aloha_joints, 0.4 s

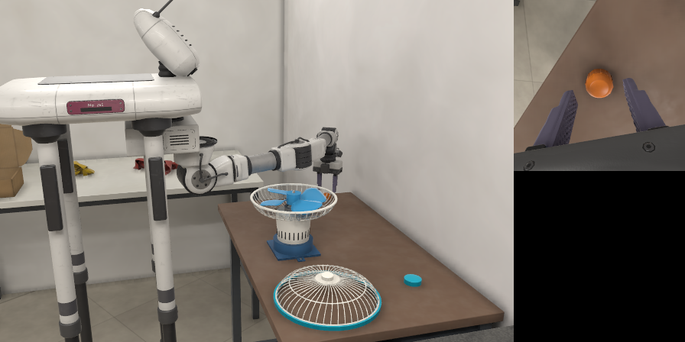R joints -7 93 -94 50 -85 88 7, 819 361 45, 0 0 -100, 76 -65 0, 52. Torso joints 631. Base. Camera 56 -1466 710, 24 93 -29, 97 -25 -1
[-0.122, 1.618, -1.648, 0.872, -1.483, 1.542, 0.129, 0.47, 0.631, 0.000, 0.000, 0.000]

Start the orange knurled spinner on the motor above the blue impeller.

[-0.121, 1.580, -1.666, 0.875, -1.501, 1.502, 0.131, 0.47, 0.631, 0.000, 0.000, -0.001]
